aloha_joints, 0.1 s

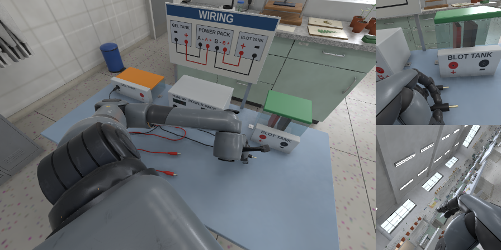R joints 108 82 -61 135 -145 74 -6, 509 -44 569, 71 69 12, 68 -72 12, 96, tips 17 -13 122, 29 106 123, 6 107 125, -18 107 121. L joints 16 62 -33 130 -156 77 -71, 474 152 34, 25 -40 -88, -74 -67 9, 1, tips 17 -32 107, 25 -55 108, 6 -44 69, -13 -40 61. Torso joints 615. Base. Head 49 49. Camera 101 59 568, 43 50 -75, 75 -66 0
[0.278, 1.075, -0.568, 2.269, -2.721, 1.349, -1.232, 0.01, 0.017, -0.032, 0.107, 0.025, -0.055, 0.108, 0.006, -0.044, 0.069, -0.013, -0.040, 0.061, 1.884, 1.432, -1.062, 2.353, -2.537, 1.294, -0.107, 1.00, 0.017, -0.013, 0.122, 0.029, 0.106, 0.123, 0.006, 0.107, 0.125, -0.018, 0.107, 0.121, 0.615, 0.000, 0.000, 0.000, 0.853, 0.849]

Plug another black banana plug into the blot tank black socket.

[0.285, 0.992, -0.564, 2.297, -2.817, 1.463, -1.084, 0.00, 0.019, -0.037, 0.105, 0.025, -0.052, 0.107, 0.006, -0.044, 0.067, -0.013, -0.040, 0.059, 1.884, 1.433, -1.062, 2.354, -2.536, 1.294, -0.107, 1.00, 0.017, -0.013, 0.122, 0.029, 0.106, 0.124, 0.006, 0.107, 0.125, -0.018, 0.107, 0.121, 0.615, 0.000, 0.000, 0.000, 0.850, 0.849]
